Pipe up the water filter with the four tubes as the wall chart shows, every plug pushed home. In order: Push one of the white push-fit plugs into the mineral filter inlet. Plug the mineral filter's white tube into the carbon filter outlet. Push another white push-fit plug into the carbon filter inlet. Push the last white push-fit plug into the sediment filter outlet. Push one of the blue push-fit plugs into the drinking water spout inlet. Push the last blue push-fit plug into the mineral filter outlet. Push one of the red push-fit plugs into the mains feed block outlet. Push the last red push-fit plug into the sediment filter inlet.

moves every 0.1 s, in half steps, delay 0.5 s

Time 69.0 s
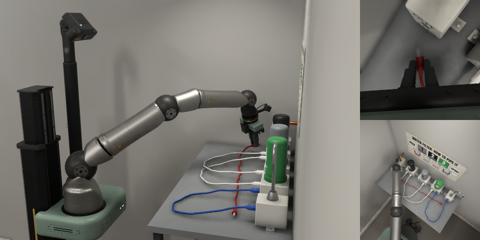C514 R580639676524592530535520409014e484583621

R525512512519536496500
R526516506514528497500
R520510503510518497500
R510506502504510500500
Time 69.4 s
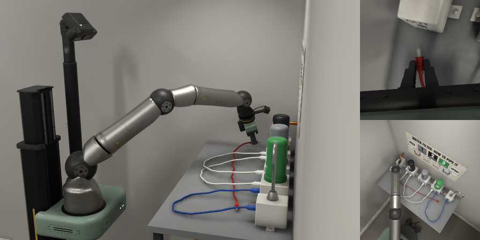C514 R580637681533588536500538407014e479577621

hold
R500500500
hold
hold
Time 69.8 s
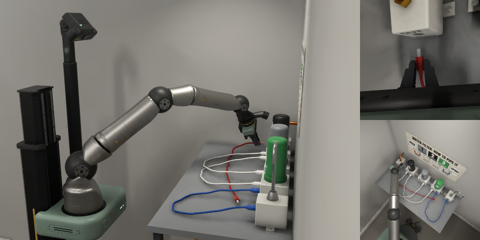C514 R585640683543582537479549415014e479578623

hold
hold
hold
R507500498
R516502498500502500500
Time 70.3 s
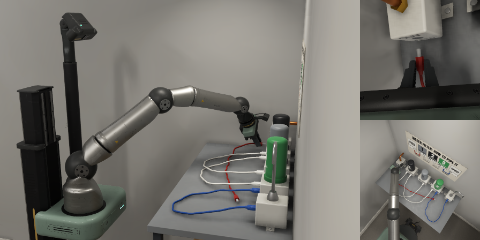C514 R586640683544582536476550417014e479578623

R519502494
R517500496
R517500496
R517500496
R517498494
R522500493
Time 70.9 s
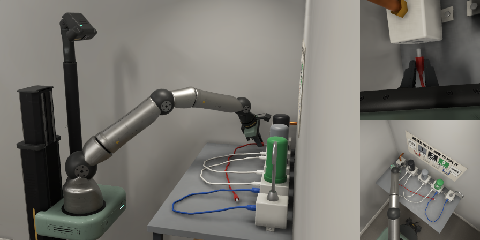C514 R589640682544582536476550417014e481580624

R528500494
R531500492
R533500493
R526500493500502494500
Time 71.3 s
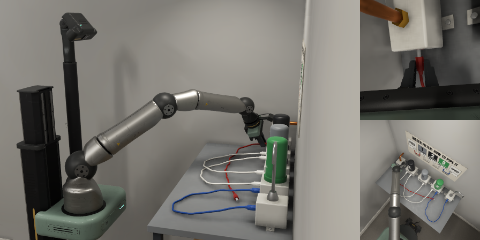C514 R592640681544582536475550417014e484584624

R528500494
R526500495
R516500498
R506500500
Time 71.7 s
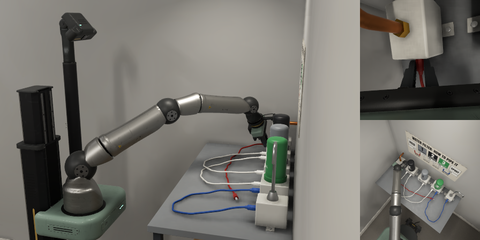C514 R594640681541583537475549416014e487590625

R502500501
R500500500
R500500500
hold
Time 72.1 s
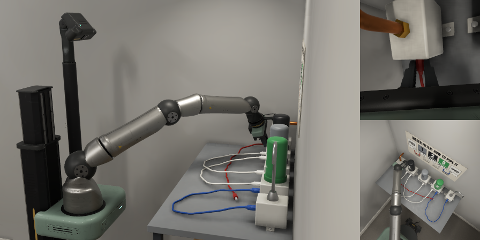C514 R594640681541583537475549417014e487590625

hold
R500500500500500500513
R503500499
hold
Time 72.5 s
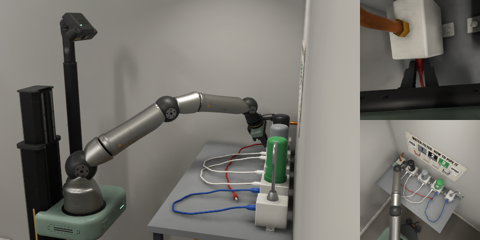C514 R594640681545582536476550417013e485586624

R498498499
R486480491
R473464477498504499500
R459456450496512499500
R451462426492522499500e437414468
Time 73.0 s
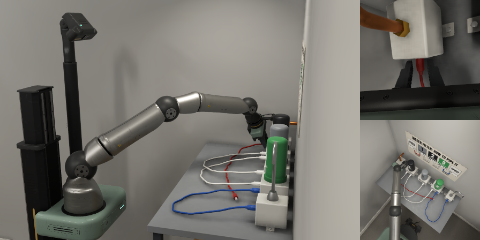C514 R594640681544582536476550417026e485587624

R449476397487532499500e428418477
R451494383485540499500
R451502376485544501500
R450502372484546502500
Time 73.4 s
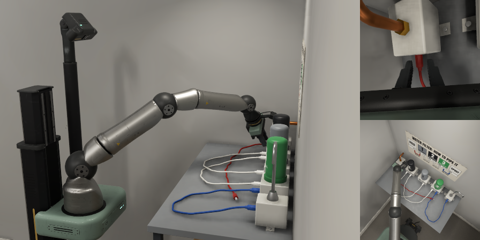C514 R590635677546582534474549417026e478576621

R450502372483546504500
R448500373483546504500
R448502373483546506500
R445502374485546507500
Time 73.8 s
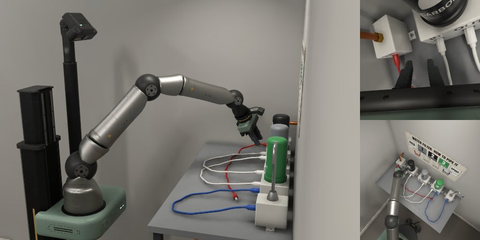C514 R579631654553583514453543423026e462560618

R445502374484548509500
R445500374484548509500
R445502376486546510500
R442500377487544512500
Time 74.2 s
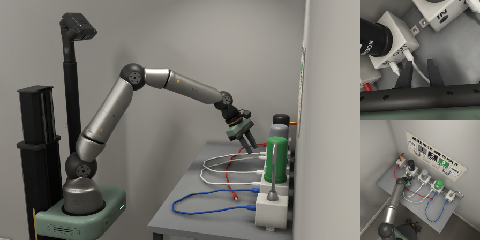C514 R569631629552585490431535436026e454554619

R448500390489542511500
R457500406490536509500
R467500430493526508500
R477500453495518507500
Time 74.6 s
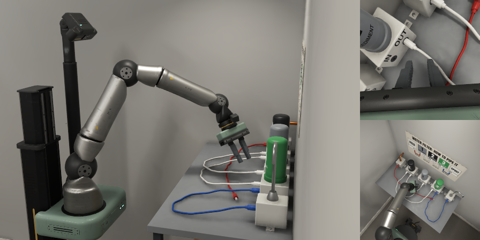C514 R555632598537585461409523465026e448551618

R488500476497510503500
R497500492499504502500
hold
hold
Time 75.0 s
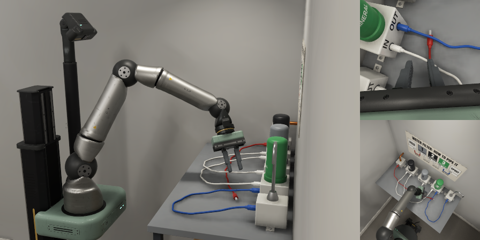C514 R545632577519584448402515489026e449551617

hold
hold
R507512498499500515494
R515526495497500531500
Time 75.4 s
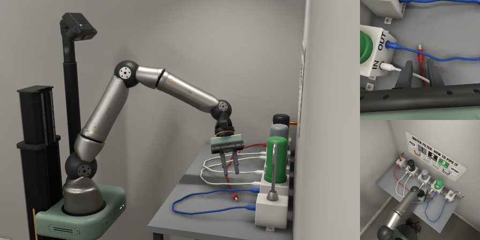C514 R542632571512583446401512497026e451552616

R519540494499500536500
R513544494500498534500
R504546489498498521500
R498544482500500506500
R495530473
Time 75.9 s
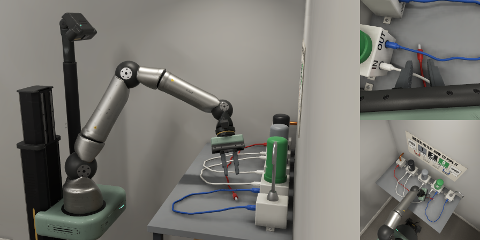C514 R543633570505583445400504497020e457556617

R499520470
R498514478
R498512489
hold
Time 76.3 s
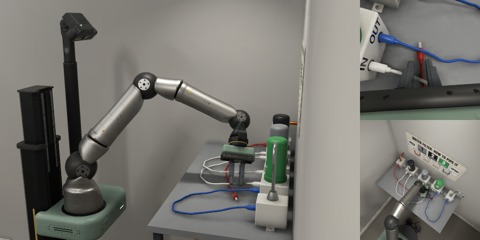C514 R545642569489582444401485496020e467563617

hold
hold
R500500500500500500479
hold
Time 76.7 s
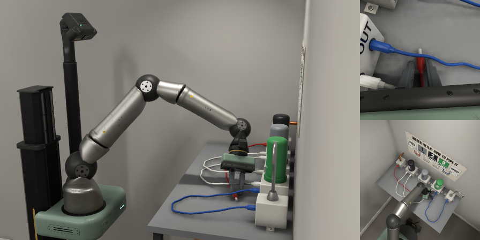C514 R544648563489583445401484497020e469565615

hold
hold
hold
hold
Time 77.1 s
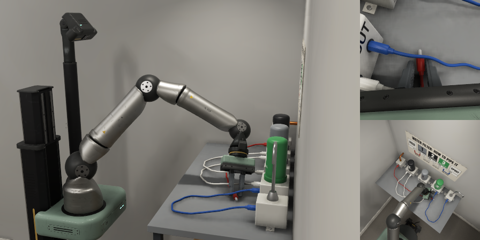C514 R544648563489583445401485497016e469565615

R499484519
R493470540500496500500
R470462555500488496500
R445460560500482494500
R420460559502474490500
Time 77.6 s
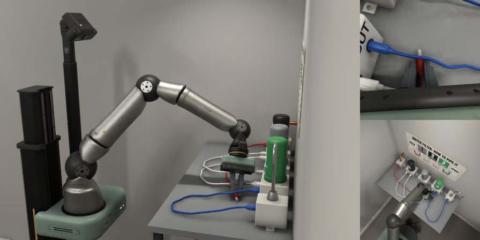C514 R544648563489583445401485497014e469565615

R404468555504468491500
R394470554504466489500
R401472557504466489500
R431470563505460493500
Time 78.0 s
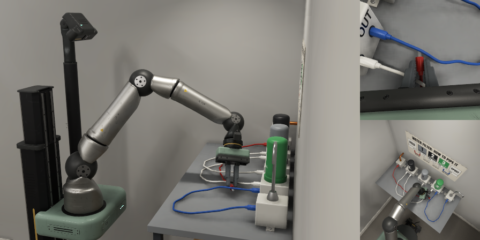C514 R540642572494583444401487490014e463560618

R470472572504452495500
R520474576503448497500
R558476578500446500500
R574480580500446500500
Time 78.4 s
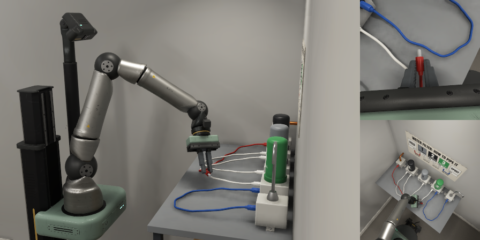C514 R519634585516583447406496466014e434545613

R578482577500446500500
R592492561500450500500
R606508541503456499500
R615526514503468499500
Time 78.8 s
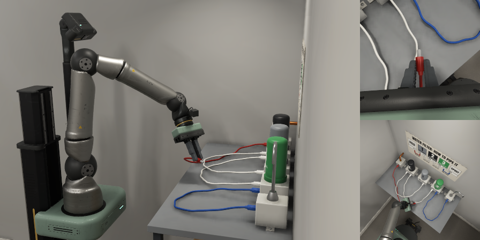C514 R518628603538584460428499430013e417540605

R617538491501480498500
R607546483501486498500
R589546480501490498500
R562542483501492498500
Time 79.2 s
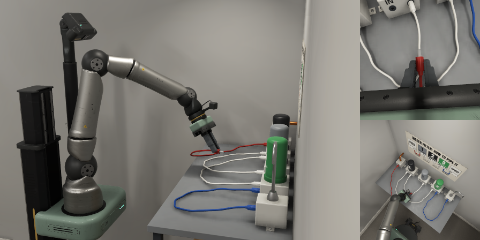C514 R538626616549584477459500409013e427543612

R539534487
R518516492500498500500
R507506498
hold
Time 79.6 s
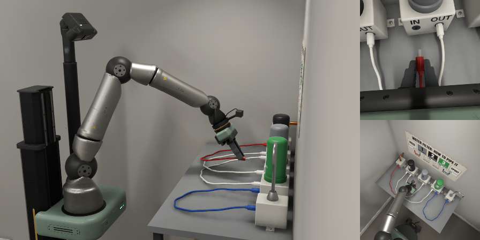C514 R561635614552584484471500404013e447550616

hold
R508502497
R517502496500498500500
R519502494
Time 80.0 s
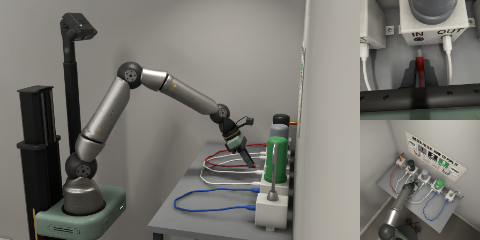C514 R566640613553584485473500404013e453553616

R517500494
R517500496
R516500498
R517500496
